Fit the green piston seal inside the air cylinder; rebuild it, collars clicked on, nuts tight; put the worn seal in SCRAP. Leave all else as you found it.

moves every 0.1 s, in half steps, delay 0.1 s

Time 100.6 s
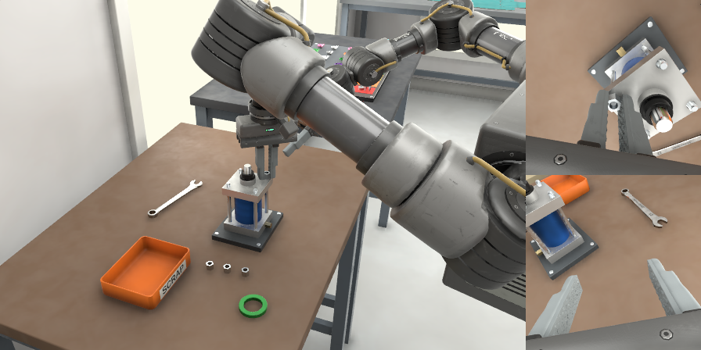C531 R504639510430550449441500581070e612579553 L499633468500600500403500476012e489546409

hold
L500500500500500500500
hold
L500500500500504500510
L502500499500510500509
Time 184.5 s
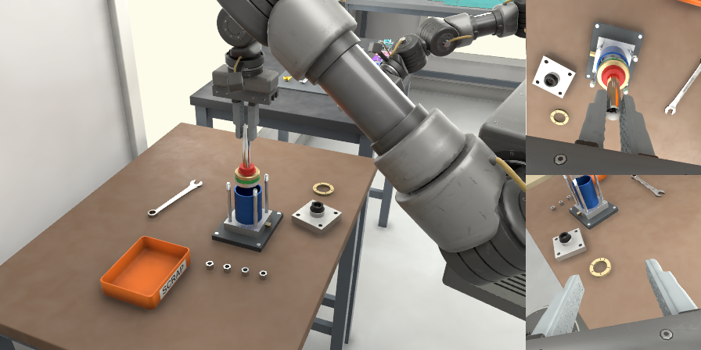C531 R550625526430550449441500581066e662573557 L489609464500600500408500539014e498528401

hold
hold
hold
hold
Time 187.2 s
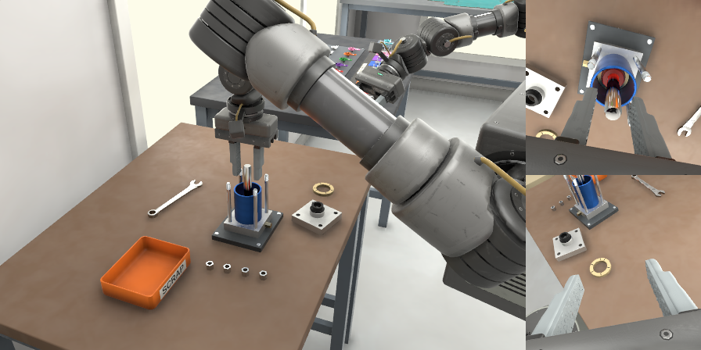C531 R550625526430550449441500581066e662573557 L489630464500600500408500539042e490540404

L499498498500500500540
L499500498500500500535
L500500500
hold
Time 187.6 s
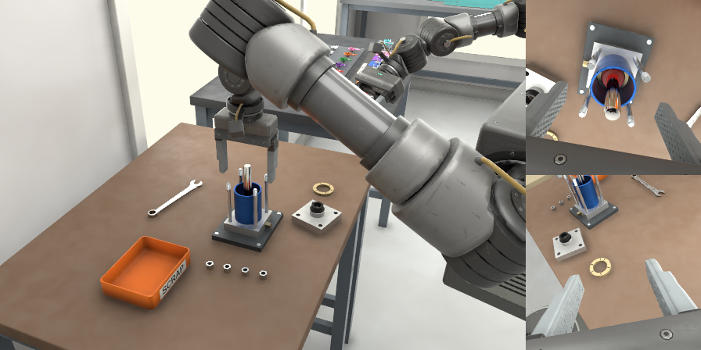C531 R550625526430550449441500581066e662573557 L489630464500600500408500539098e490540404

hold
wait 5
L502486499
L501464497
L504454501501502502500
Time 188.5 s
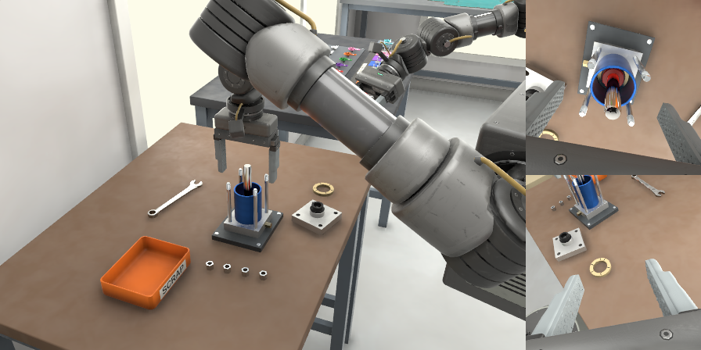C531 R550625526430550449441500581066e662573557 L489629464500600500408500539098e490539404

L513464502501504502500
L535490505500508500500
L560516509499512498500
L581536514500516500500
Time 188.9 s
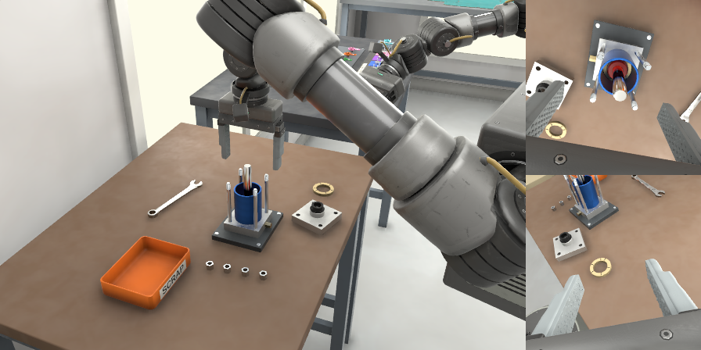C531 R550625526430550449441500581066e662573557 L492622464500600500409500542098e493535404

L594550514500520500500e514516540
L598558513500522500500e518520547
L596562513499522498500
L586568515499522498500
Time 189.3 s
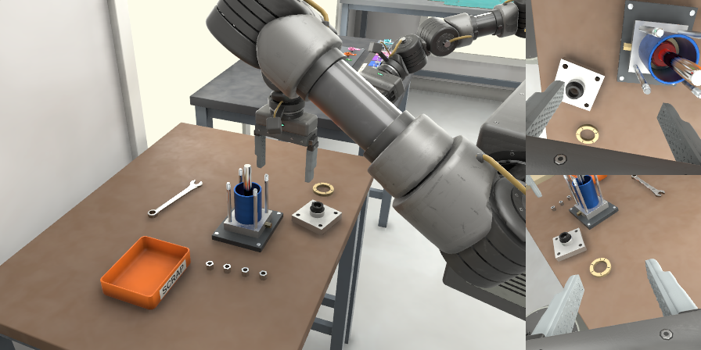C531 R550625526430550449441500581066e662573557 L510631467499600500415500553098e495538411

L572574513500520500500
L551570508502516499500
L526556502
L508540497500504500500
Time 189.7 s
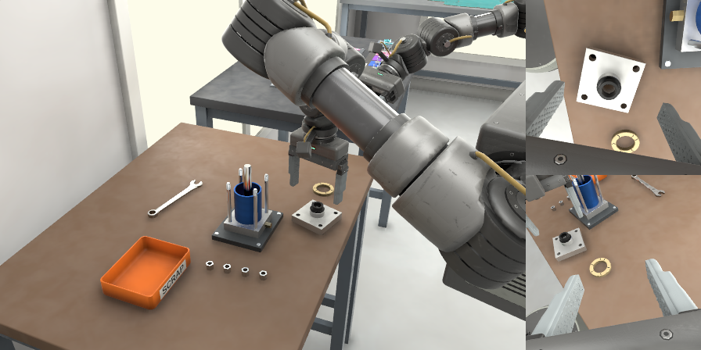C531 R550625526430550449441500581066e662573557 L525646470500600500423500564098e498547422

L499518498
hold
hold
hold
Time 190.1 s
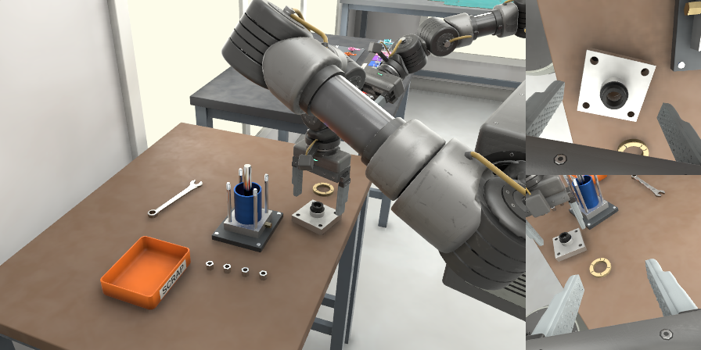C531 R550625526430550449441500581066e662573557 L526651470500600500425500566098e498551424

L500522500e500510506
L498544501e498526513
L498554501e494536515
L498546501e493534511
